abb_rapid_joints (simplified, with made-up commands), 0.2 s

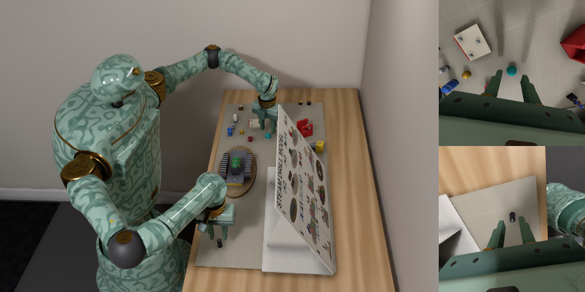R joints 104 44 -95 114 -123 104 -63, 467 -180 65, 0 -1 -100, -98 -18 0, 29. L joints 95 68 -86 103 120 -106 -41, 494 379 50, 0 0 -100, 94 -34 -1, 40. Torso joints 233. Base. Camera 835 -980 1152, -29 71 -64, 95 30 -10
T_ROB_R: MoveAbsJ [104.3,44.3,-95.1,114.5,-123.4,104.4,-62.7], v10, fine, tool0;
T_ROB_R: g_MoveTo 29.5;
T_ROB_L: MoveAbsJ [95.2,67.8,-86.3,102.9,120.3,-106.2,-40.9], v10, fine, tool0;
T_ROB_L: g_MoveTo 40.3;
Set_torso [232.6];
Set_base [0.0,0.0,0.0];

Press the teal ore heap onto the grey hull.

T_ROB_R: g_MoveTo 30.0;
T_ROB_L: MoveAbsJ [93.0,67.7,-86.5,102.9,117.7,-103.6,-42.0], v100, fine, tool0;
Set_base [-0.1,0.0,0.0];
